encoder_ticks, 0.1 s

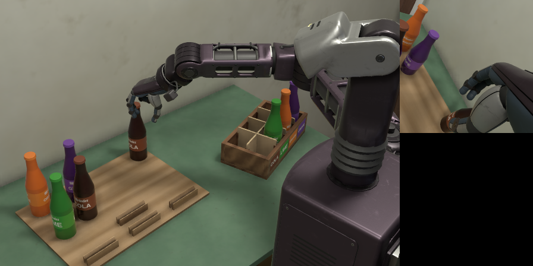R joints 91 43 -91 85 69 -52 29, 636 -156 218, 11 -1 -99, 94 34 10, 36, tips 12 15 105, 20 63 105, 5 64 105, -8 34 56, -18 33 50. Torso joints 697. Base. Camera -159 553 915, 54 -62 -58, -75 -66 1
3079,2534,1010,3013,2829,1462,2378,36,12,15,105,20,63,105,5,64,105,-8,34,56,-18,33,50,697,0,0,2048

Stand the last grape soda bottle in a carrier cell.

3073,2418,1016,2924,2785,1444,2439,36,12,15,105,20,63,105,5,64,105,-8,34,56,-18,33,50,697,0,0,2048
